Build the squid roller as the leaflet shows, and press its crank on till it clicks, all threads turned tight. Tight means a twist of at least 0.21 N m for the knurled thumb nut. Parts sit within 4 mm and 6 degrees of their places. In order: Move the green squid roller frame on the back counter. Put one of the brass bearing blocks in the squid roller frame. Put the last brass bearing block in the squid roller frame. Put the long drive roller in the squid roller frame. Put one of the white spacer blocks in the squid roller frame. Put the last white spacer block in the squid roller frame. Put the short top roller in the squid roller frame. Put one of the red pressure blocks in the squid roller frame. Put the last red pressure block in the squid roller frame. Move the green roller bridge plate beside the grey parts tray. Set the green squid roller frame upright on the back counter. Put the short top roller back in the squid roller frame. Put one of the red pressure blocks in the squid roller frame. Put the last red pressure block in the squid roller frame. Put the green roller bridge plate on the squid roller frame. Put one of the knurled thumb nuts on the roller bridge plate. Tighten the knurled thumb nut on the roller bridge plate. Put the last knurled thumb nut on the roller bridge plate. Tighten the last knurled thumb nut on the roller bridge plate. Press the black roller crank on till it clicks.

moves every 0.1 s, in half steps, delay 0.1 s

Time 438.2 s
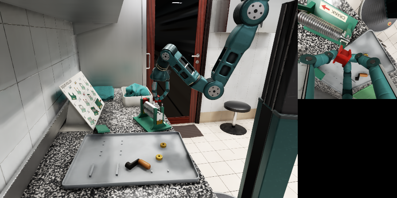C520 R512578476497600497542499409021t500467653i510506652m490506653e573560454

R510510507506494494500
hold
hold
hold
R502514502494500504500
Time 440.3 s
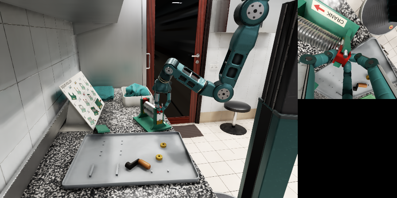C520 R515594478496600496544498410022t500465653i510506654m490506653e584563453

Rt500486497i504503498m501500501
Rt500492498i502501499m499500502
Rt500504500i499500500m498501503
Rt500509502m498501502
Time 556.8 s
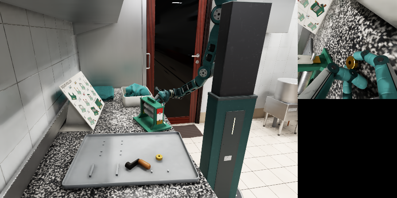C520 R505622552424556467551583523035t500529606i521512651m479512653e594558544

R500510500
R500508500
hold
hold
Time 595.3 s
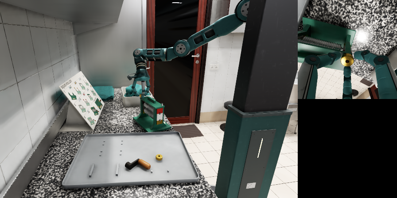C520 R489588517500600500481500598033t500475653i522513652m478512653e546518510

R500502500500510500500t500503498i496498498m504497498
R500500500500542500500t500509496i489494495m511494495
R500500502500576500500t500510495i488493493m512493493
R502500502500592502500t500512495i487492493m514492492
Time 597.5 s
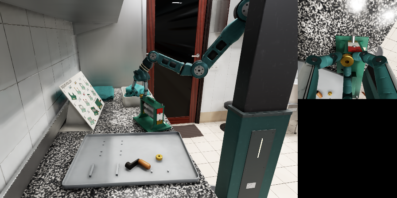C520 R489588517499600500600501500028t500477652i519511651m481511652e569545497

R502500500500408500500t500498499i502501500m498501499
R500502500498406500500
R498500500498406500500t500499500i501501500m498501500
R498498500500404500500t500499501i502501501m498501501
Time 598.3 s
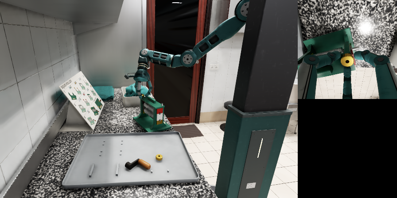C520 R489588517500600501523499597036t500473652i523513652m477513652e554530508

R500498498498446500500
R500500498498480500500
hold
hold
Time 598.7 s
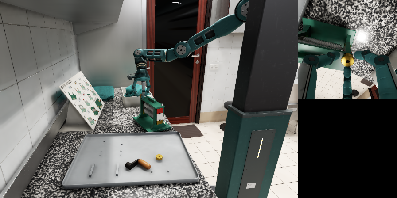C520 R489588516500600500481500598037t500473652i523513652m477513652e547520510

R500500502502502500500t500502500i498499500m502499500
R498500502502504500500t500505500i496497500m504498500
R498500500500504500500
R498500498500510500500t500505500i496498500m504498500
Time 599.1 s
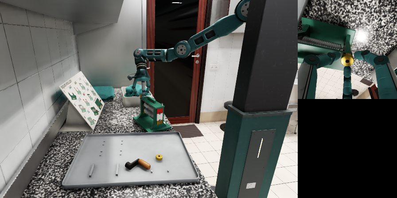C520 R489588517500600500482500598034t500475652i522513653m478513652e547520510

R500500500500542500500t500504499i495497498m505497498
R500500502500576500500t500511495i486492493m514492493
R502500502500592500500t500517491i479488487m522487487
R502500500500594500500t500511494i486492492m514492492
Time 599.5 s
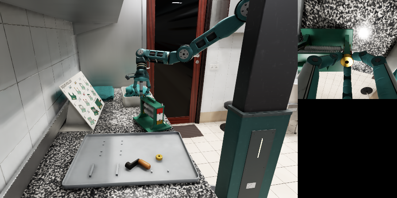C520 R489588517500600501512499599025t500479652i517510652m482511652e552527509

R502498500500594500500t500511495m514492493
R500498500500594502500t500513494i484491491m517490491
R500498500500594502500
R500498500500594502500t500516492i481489489m520489488
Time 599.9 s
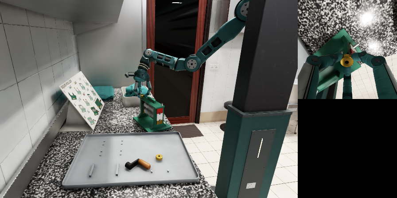C520 R489588517501600500574499568024t500479651i517510651m482510651e563539504

R500498500500594500500t500518491i479488487m522487486
R500498500500588500500i478487486m523487486
R498498500502556502500t500518491
hold
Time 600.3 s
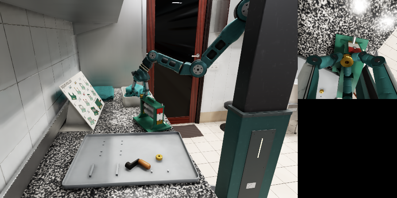C520 R489588517500600500600500506023t500480651i516509651m483510651e568544498

R498496500500502500500
hold
R498498500t500513494i484490491m517490491
Rt500504498i494497497m506496497
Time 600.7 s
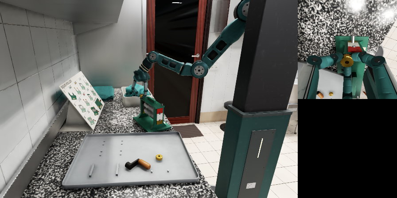C520 R489588517500600500600500496023t500480651i516509651m483510651e569545497

R500498500500498500500t500499500i501500500m499500500
R500498500500496500500t500499500
R500498500500490500500t500498500i501501500m499501500
R500500500500458498500t500498500i501501500m499501500
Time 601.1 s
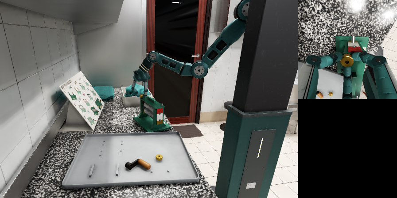C520 R489588517500600500600500498027t500478652i518511652m481511652e569545497

R500500500500424498500t500497500i502501500m498501500
R500500500500408500500t500499500
R500502500498406500500
R500502502498406500500t500499500i502501500m499501500
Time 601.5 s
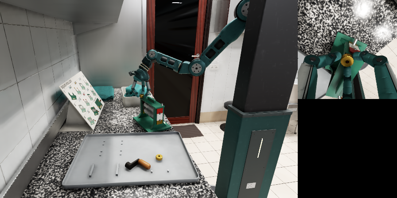C520 R489588517500600501594499535031t500476652i520511652m479512652e566542501

R500500502500406500500i503502500m498501500
R500498500500404500500t500498501i503502501
R500498500500406500500t500498501
R500500500500406500500
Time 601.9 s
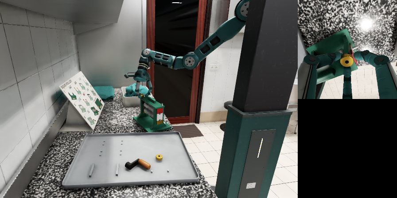C520 R489588517500600501540499592035t500474652i522513652m477513652e557533507

R500500500500412498500
R500498500498444498500
R500498498498480500500
hold
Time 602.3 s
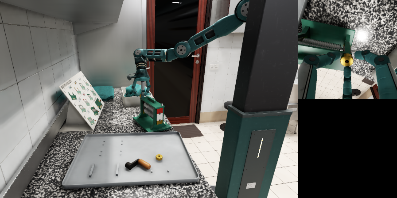C520 R489588517500600500482500598037t500473652i523514653m477513652e546519510

R502500500
hold
hold
Rt500505500i495497500m503498501
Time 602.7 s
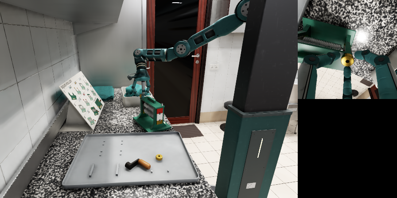C520 R489588517500600500481500598037t500473652i523514653m477513652e546519510

R500502500502502500500
R502502500502504500500t500505500m504498500
R502500500500510500500t500503499i496498498m504498498
R500500502500542500500t500509496i488493494m511493494
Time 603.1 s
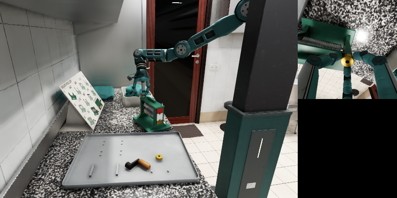C520 R489588517500600501482499598029t500477653i520511653m479512653e547520509

R500500502500576500500t500509496m511493495
R502500502500592500500i490494496m509495496
R502498502500594502500t500511495i487493494m512493494
R502498500500594502500t500513494i485491492m515491492
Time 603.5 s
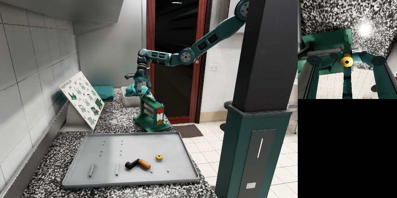C520 R489588517500600500529499596024t500479652i517510651m482510651e555531508

R500500500500594500500t500515493i483490490m517490491
R500500500500596500500t500516493i481489489m518489490
R502498500500596500500t500517492i480488488m520488488
R502498500500594500500
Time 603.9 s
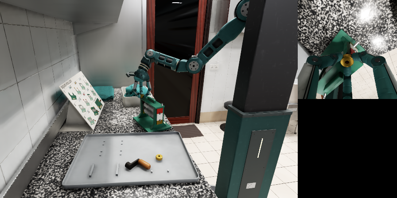C520 R489588517501600500579500561024t500479652i517510651m483510651e565541502

R500498500502588500500m519488488
R500498500502556502500
Rt500514493i484490491m516490491
R500498502t500510496i488493494m512492494
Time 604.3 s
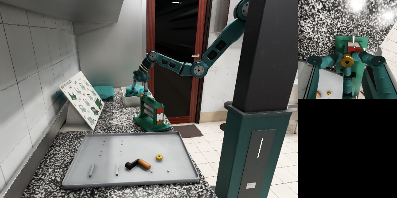C520 R489588516500600500600500498023t500480652i517510651m483510651e569545497

Rt500510495m512492494
Rt500508496i491494495m509494495
Rt500503499i497498499m503498499
R500498502500498500500t500499500i501500500m500500499
R500500502500496500500t500499500m499500500
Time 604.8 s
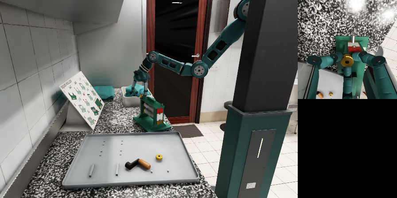C520 R489588517500600500600500497025t500479652i518510652m482511652e569545497

R500500500500490500500t500498500i501501500m499501500
R502500500500458498500t500498500i502501500m499501500
R502500500500424498500t500497500i503501500m498501500
R500500500498408500500
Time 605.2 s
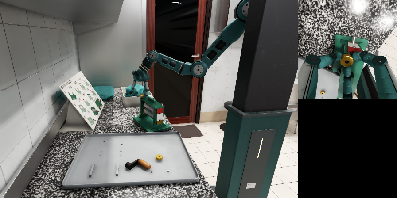C520 R489588517500600501598499519030t500476652i519511652m480512652e568544498

R500502500498406500500
R500500502500406500500t500499500i502501500m499501500
R498500500500406500500t500499500i502501500m498501500
R498498500500404500500
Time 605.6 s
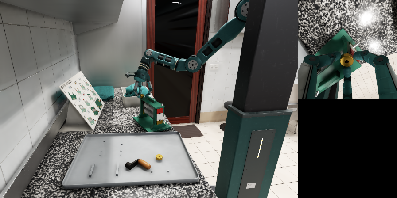C520 R489588517500600501563499578034t500474652i522513652m478513652e562538504

R500498502500404500500m499501501
R500500502498406500500t500499501
R500500500498412500500
R500498498500446500500t500499500
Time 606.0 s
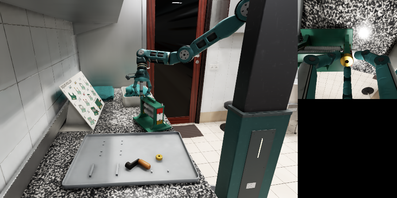C520 R489588517500600500497500600037t500473652i523513652m477514653e551526509

R500498498500480500500i501500501
hold
hold
R500502500500502498500t500502500i497499500m503498500
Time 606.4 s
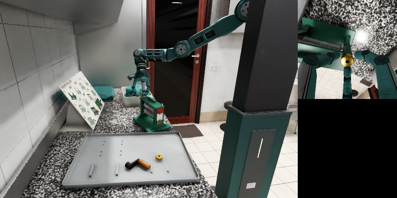C520 R489588517500600500481500598038t500472652i524514653m477513653e547519510

R500502502500504498500t500504500i495497500m505497500
R500500500500504500500
R500500500500510500500t500504501i496498500m504498500
R500500500502542500500t500501500i498499499m502499499
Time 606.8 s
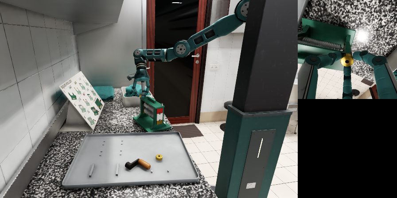C520 R489588517500600500483500599029t500476652i520511653m481511653e546519510

R500500502502576500500t500509496i488493494m512493494
R502500500500592502500t500516492i480488488m521488488
R502500500500594502500t500517491i479488487m522487487
R500498500500594502500t500516492i480489488m520488488
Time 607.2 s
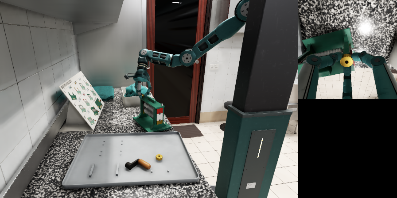C520 R489588517500600500538499593023t500478652i517510651m483510652e555530508

R500498500500594500500i481489489
R500498500500594500500i480488488
R500498500500594502500t500516492m521488487
R500498500500594502500
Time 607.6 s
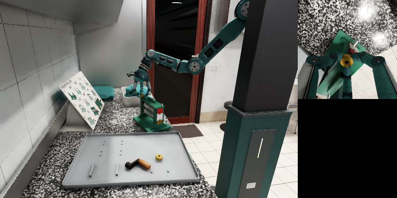C520 R489589517501600500589499546023t500479651i516509651m483510652e565541502

R498498500500590502500
R498498500502556500500
R498498500502520500500
hold
